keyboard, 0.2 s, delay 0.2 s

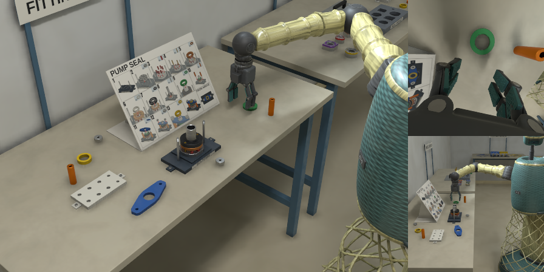R 142 1046 1690, 0 100 -1, 76 0 -65, 70. Base. Camera 1112, 0 58 81, 100 0 0

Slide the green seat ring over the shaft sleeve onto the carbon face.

> d11 f9 w16
